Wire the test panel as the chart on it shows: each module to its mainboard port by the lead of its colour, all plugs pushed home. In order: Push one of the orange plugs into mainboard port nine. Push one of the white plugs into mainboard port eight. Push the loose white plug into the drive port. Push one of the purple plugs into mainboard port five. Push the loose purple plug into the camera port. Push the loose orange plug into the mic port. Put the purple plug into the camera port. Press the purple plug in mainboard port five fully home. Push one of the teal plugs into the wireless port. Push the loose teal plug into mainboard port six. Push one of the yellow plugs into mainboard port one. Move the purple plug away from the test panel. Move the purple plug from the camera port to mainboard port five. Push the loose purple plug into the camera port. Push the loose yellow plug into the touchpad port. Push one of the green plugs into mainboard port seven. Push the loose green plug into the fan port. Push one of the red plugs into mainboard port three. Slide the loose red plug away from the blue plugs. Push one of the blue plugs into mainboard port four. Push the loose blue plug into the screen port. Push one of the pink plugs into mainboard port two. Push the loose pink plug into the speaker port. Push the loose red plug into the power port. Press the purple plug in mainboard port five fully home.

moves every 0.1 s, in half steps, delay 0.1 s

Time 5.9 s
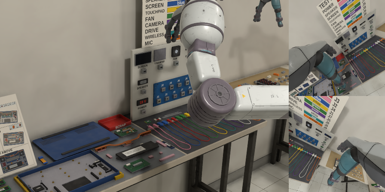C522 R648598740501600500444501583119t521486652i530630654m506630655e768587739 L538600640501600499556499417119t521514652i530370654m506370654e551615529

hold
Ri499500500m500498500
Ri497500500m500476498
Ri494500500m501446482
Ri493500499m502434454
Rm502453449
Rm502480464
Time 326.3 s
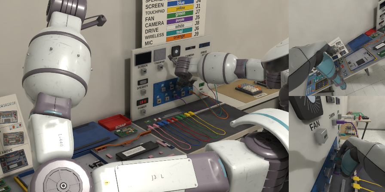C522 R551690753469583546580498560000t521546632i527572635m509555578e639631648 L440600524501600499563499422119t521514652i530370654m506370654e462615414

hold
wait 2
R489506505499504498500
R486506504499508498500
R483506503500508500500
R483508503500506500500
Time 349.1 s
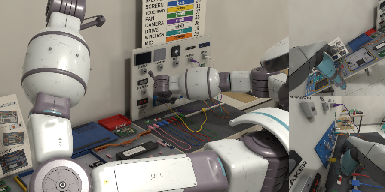C522 R529700725468580551585500553005t523541632i526576635m509556579e628639645 L439600525501600499563499422119t521514652i530370654m506370654e462615414

R546496507499484498500t501496501m500498509e569488514
R557508524497478499500m500498509e583494513
R565516533497474499500t501498501m500500507e592498510
R569522540499472498500m500501505e590500506
R566528544499470498500m500501504e585504502
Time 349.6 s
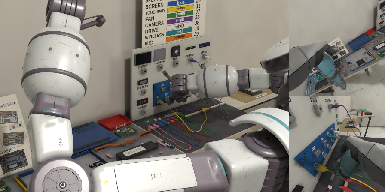C522 R542702730461581544574499567011t524536633i526580636m509554590e645637648 L439600525501600499563499422119t521514652i530370654m506370654e462615414

R557538545499470498500e572508499
R546542545500472500500e555510497
R531542540500476500500
R517538532500482500500
R507522519500490500500
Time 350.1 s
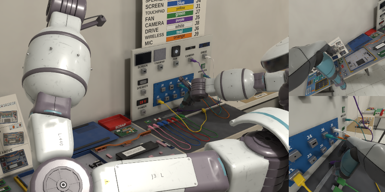C522 R553712741453582533555499583012t524535633i526580636m509554593e661639647 L440600525501600499563499422119t521514652i530370654m506370654e462615414

hold
hold
hold
R491514508i500499500
R482524516t500501500
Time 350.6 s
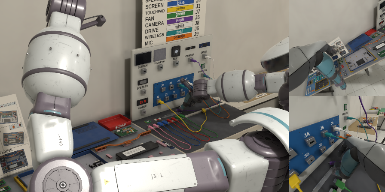C522 R553715743452582531553499585012t524535633i526580636m509554593e661641647 L440600524501600499563499422119t521514652i530370654m506370654e462615414

R481528511
R490522506
R497516502
R501510502
R503504505
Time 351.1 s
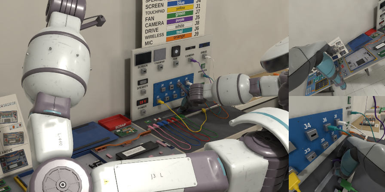C522 R551720745452582531553499585010t524536633i526580636m509554593e656644647 L439600525501600499563499422119t521514652i530370654m506370654e462615414

R503502510
R502502511
R500502512
R502500511e494494501
R502500511
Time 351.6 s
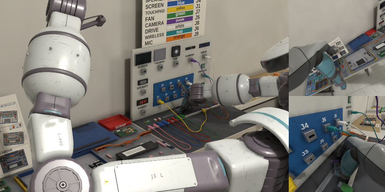C522 R551721747452582531553499585010t524536633i526580636m509554593e655645647 L439600524501600499563499422119t521514652i530370654m506370654e462615414

hold
R499502498
hold
hold
hold
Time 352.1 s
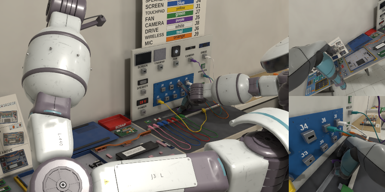C522 R551721748452582531553499585010t524537633i526580636m509554593e655644647 L439600525501600499563499422119t521514652i530370654m506370654e462615414

hold
hold
hold
R499492498
R498484497
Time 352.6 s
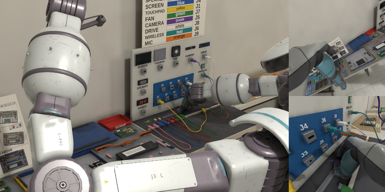C522 R551721748452582531553499585010t524537633i526580636m509554593e655644647 L439600525501600499563499422119t521514652i530370654m506370654e462615414

R490480487507496496500
R484484477514492492500i500498500
R487494475517494490500t500504500i501495500
R492500479516498492500i501495500
R497502488510500497500t500504500i501495500
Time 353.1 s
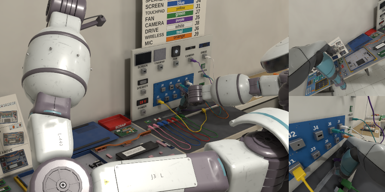C522 R549717743456581539549486586006t524539633i527575636m509554593e656644647 L439600524501600499563499422119t521514652i530370654m506370654e462615414

Rt500503500i501495500
R501504502i500495500
R499506503500500500500t500503500i500495500e496496500
R501508506t500504500i500495500
R502506511t500504500i501495500
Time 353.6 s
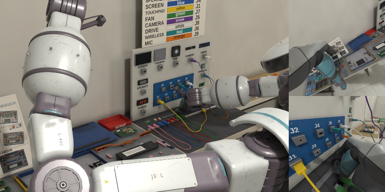C522 R549718743456581540549484586000t524543634i527568636m509554593e655644647 L439600524501600499563499422119t521514652i530370654m506370654e462615414

R502502511t500505500i501495499
R501498509t500505500i501495499
R501498509t500505500
R501498509t500505499
R501500509t500506499
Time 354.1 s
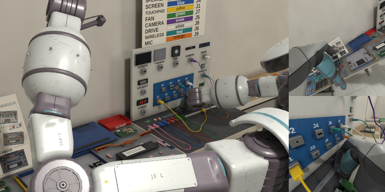C522 R549718746456581540549484586000t524548634i528564636m509554593e654644647 L439600525501600499563499422119t521514652i530370654m506370654e462615414

R501502509t500506499
Rt500506499
R501502502t500503498i500497498
Rt501504497i501496497m500500497
Rm500499496
hold
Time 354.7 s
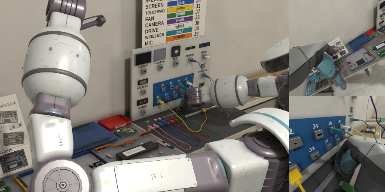C522 R549718747456581540549484586000t524549634i528565636m509554591e654644647 L439600524501600499563499422119t521514652i530370654m506370654e462615414

Ri500496498m500500496
Rm500500496
R499504503m500500496
R501506506i500499499m500500498
R502506508i501496498
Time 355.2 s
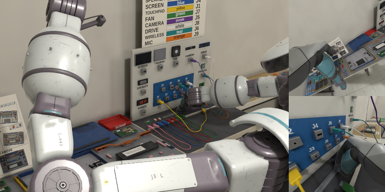C522 R549718747456580540549484586000t524549634i528564635m509554585e654644647 L439600524501600499563499422119t521514652i530370654m506370654e462615414

R502506511
R502506511498500501500m500501499
R502506511495500503500t501505497i501495498m500501498
R502506511493500504500m500501497
R503506512490500503500
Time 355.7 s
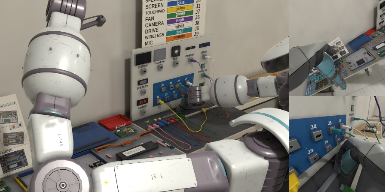C522 R549718749455581538549487586000t524549634i528564635m509555583e653645647 L439600524501600499563499422119t521514652i530370654m506370654e462615414

R502508511489500505500
R502508508490500503500t501506498m500500499
hold
hold
R502508503
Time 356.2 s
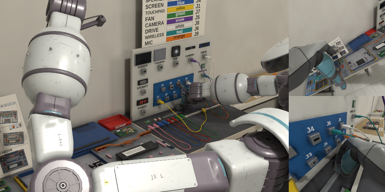C522 R549719750453582533549494587000t524548634i529563635m509555581e653644647 L439600524501600499563499422119t521514652i530370654m506370654e462615414

hold
R501504502t501508497i500495498
R500498500t501509496i500494497m500500499e501490502
R501494502497504502500t501507496i500496497m500501500
R503496505491508505500t501500498i500503499m500500502
R501496506490508503500t501493499i499511500m500499509
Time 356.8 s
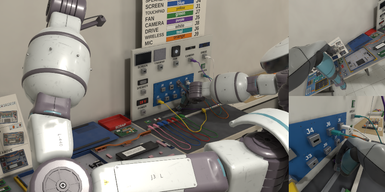C522 R550718751453582532551496586000t524549633i528564635m509556580e653643647 L439600525501600499563499422119t521514652i530370654m506370654e462615415

Rt500490500i498512500m500499506
R501504502498502501500t500492501m500500508
R503514501m500500506
R500518500
R500514500
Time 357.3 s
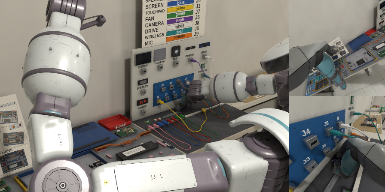C522 R550720751452582531554500584006t524540633i526577635m509554592e651644647 L439600524501600499563499422119t521514652i530370654m506370654e462615414

R500510500
hold
hold
hold
R500504500495500503500t499501500i500499501
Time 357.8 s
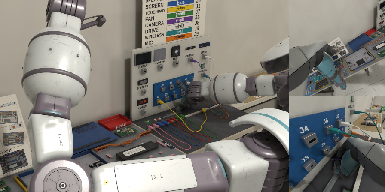C522 R550721751452582530554500584006t525540633i526577635m509554593e651645647 L439600524501600499563499422119t521514652i530370654m506370654e462615414

R500502500489500505500t499504500
R500502500490500503500t500506500i501495500
Rt500505500i501495500
Rt500504500i501495500
Rt500499500i500499500
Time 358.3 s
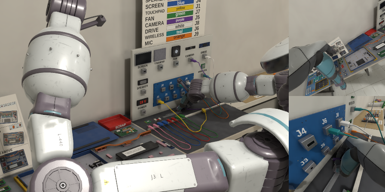C522 R550721751450583526554506584000t524544634i527572636m509554593e651645647 L439600524501600499563499422119t521514652i530370654m506370654e462615414

Rt500502498i500497498m500500499
Rt501505497i501494497m500499496
Rt500507497i501493497
Rt500504498i501496498m500500496
Rt500502499i500498499m500500496
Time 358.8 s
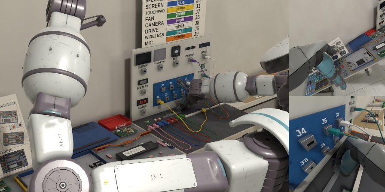C522 R550721751450583526554506584000t525545633i527571635m509554589e651645647 L439600525501600499563499422119t521514652i530370654m506370654e462615414

Rm500500496
Rm500500496
hold
hold
R500498500
R500494500
